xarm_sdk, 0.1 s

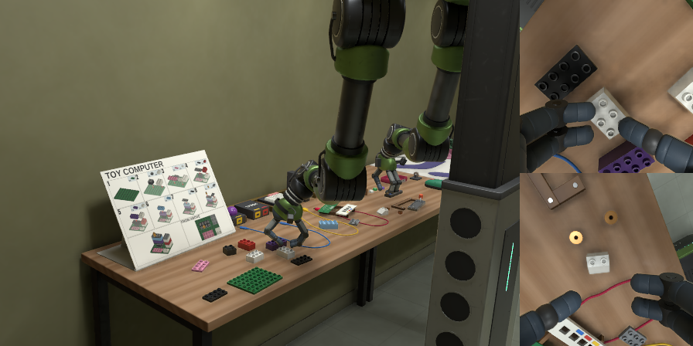R 461 -614 88, -7 3 -100, -91 40 7, 42, tips 0 -30 130, 12 29 131, -12 29 131. L 469 -42 36, 0 0 -100, 77 64 0, 19, tips 0 19 129, 12 -18 131, -12 -18 131. Base. Camera -494 1161 672, 64 -72 -26, -74 -67 2
right.set_servo_cartesian([460.7, -613.9, 88.1, 175.8, 0.0, -113.7])
right.set_gripper_position(281)
right.move_thumb(0.0, -30.1, 129.5)
right.move_index(11.5, 28.7, 130.8)
right.move_middle(-11.5, 28.7, 130.8)
left.set_servo_cartesian([468.6, -42.5, 35.7, -180.0, -0.2, 129.8])
left.set_gripper_position(130)
left.move_thumb(0.0, 18.8, 129.0)
left.move_index(11.5, -17.6, 130.6)
left.move_middle(-11.5, -17.6, 130.6)
base.move(0.0, 0.0, 0.0)

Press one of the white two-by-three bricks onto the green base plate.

right.set_servo_cartesian([460.2, -613.9, 87.9, 175.8, 0.1, -113.7])
right.move_thumb(0.0, -29.8, 129.8)
right.move_index(11.5, 29.0, 130.9)
right.move_middle(-11.5, 29.0, 130.9)
left.set_servo_cartesian([469.8, -43.4, 19.4, -179.9, 0.2, 129.6])
left.set_gripper_position(133)
left.move_thumb(0.0, 19.0, 129.1)
left.move_index(11.5, -17.9, 130.8)
left.move_middle(-11.5, -17.9, 130.8)
base.move(0.1, 0.0, 0.0)
